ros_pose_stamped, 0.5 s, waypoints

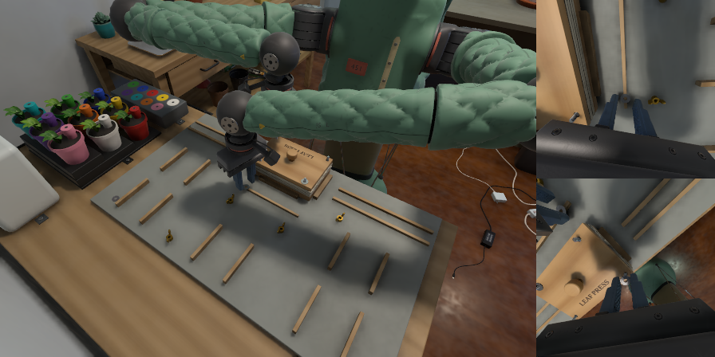R 490 -183 95, 0 0 -100, -65 -76 0, 17. L 655 -204 43, 0 0 -100, 90 -44 0, 26. Camera 1068 39 598, -60 -26 -75, -39 92 0
right_pose: {position: {x: 0.4895, y: -0.1830, z: 0.0953}, orientation: {x: 0.938, y: -0.348, z: 0.000, w: 0.001}}
right_gripper: {position: 0.0175}
left_pose: {position: {x: 0.6545, y: -0.2038, z: 0.0430}, orientation: {x: 0.848, y: 0.529, z: 0.002, w: 0.000}}
left_gripper: {position: 0.0264}

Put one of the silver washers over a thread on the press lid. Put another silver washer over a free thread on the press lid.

right_pose: {position: {x: 0.4908, y: -0.1838, z: 0.0807}, orientation: {x: 0.938, y: -0.348, z: 0.001, w: 0.001}}
right_gripper: {position: 0.0145}
left_pose: {position: {x: 0.6538, y: -0.2029, z: 0.0314}, orientation: {x: 0.849, y: 0.529, z: 0.002, w: 0.000}}
